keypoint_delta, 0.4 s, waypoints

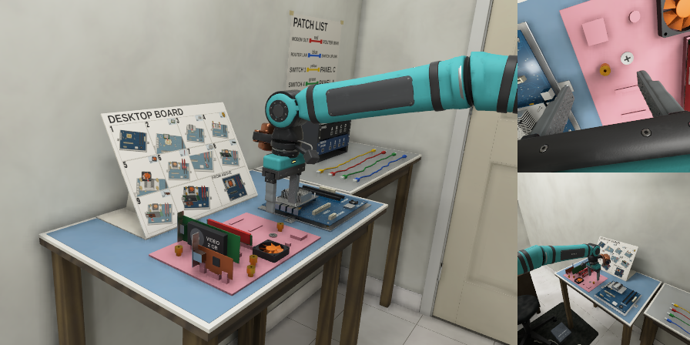R 75 349 963, 0 100 0, -62 1 -79, 80. Base. Camera 1225, 2 28 96, 100 -6 0

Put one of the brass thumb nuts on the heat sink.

R499501498498501501503500497 B500500500
